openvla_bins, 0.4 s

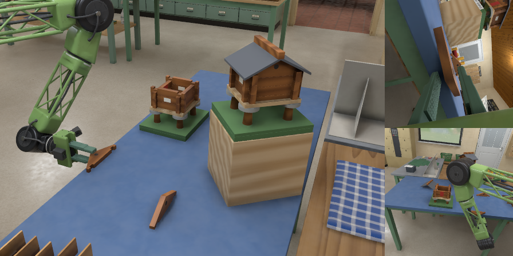R -301 90 1196, 92 21 -34, 2 -87 -49, 32. Base. Camera 676, 2 -87 -49

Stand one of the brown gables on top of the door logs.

131 129 127 128 128 128 78 128 128 128
